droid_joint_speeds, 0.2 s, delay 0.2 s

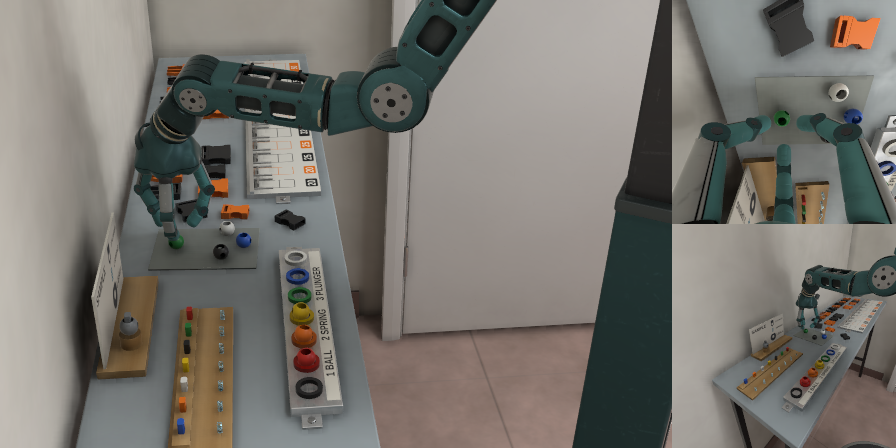R joints -15 22 72 -13 -56 -160, 558 108 51, -1 0 -100, -100 3 1, 37, tips 0 -27 152, 23 13 153, -23 13 152. Torso joints 769. Base. Camera -186 1033 738, 39 -77 -51, -89 -46 0

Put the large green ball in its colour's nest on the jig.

[0.00, 0.01, -0.02, 0.00, 0.01, 0.00, 0.75, 0.000, 0.000, 0.000, 0.000, 0.000, 0.000, 0.000, 0.000, 0.000, 0.000, 0.000, 0.000, 0.00]
